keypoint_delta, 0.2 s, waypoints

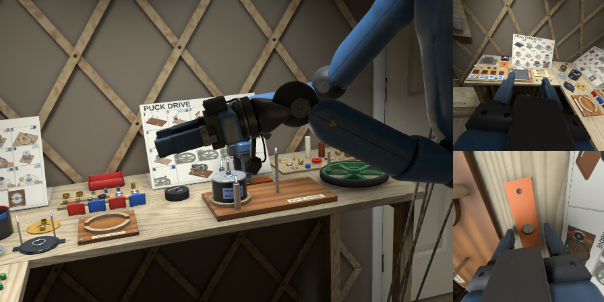R 21 501 1528, 0 100 0, -31 0 95, 62. L -114 187 771, -98 20 -10, -10 0 100, 56. Base. Camera 531, -2 26 97, 100 7 0

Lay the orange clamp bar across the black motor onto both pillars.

R500504500501500498501501498 B500500500
